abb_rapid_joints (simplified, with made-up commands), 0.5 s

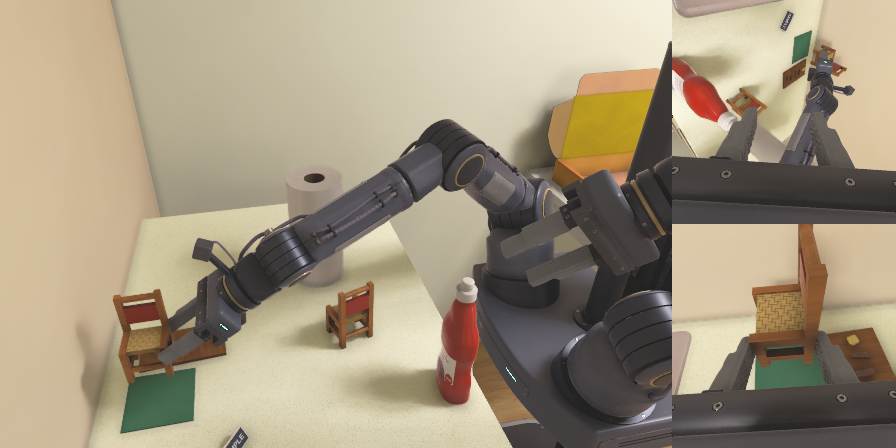R joints -41 66 -33 54 -28 24 50, 763 41 125, 83 0 -56, 0 -100 -1, 57. L joints -3 -37 4 112 3 59 78, 316 226 335, 71 -33 -63, 66 -2 75, 50. Torso joints 499. Base. Camera 615 652 686, -15 -83 -53, -98 19 -2
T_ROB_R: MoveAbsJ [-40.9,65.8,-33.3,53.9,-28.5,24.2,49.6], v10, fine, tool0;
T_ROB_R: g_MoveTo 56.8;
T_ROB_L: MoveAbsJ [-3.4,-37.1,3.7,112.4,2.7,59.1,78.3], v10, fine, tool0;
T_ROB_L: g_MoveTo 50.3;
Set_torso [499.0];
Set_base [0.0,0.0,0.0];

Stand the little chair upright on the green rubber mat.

T_ROB_R: MoveAbsJ [-41.3,70.4,-37.1,55.7,-28.9,18.3,54.2], v100, fine, tool0;
T_ROB_R: g_MoveTo 46.8;
